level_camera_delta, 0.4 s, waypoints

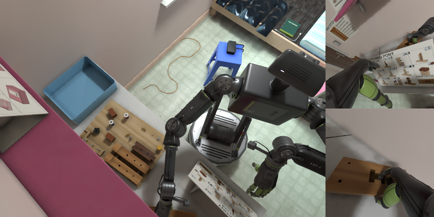R 43 1202 -127, 23 97 -11, -44 1 -90, 21, tips 10 25 124, 26 78 126, 6 44 66, -9 40 59, -21 39 53. L 386 910 35, 0 100 0, 31 0 95, 96, tips 15 12 123, 21 -106 124, 4 -106 125, -13 -107 122, -28 -104 102. Base. Camera 1261, 1 93 36, 100 -1 0

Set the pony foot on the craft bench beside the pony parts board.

R509439529498501499487t513536486i495459484m500501497r499501498l500500499 L500500500500500500500 B500500500
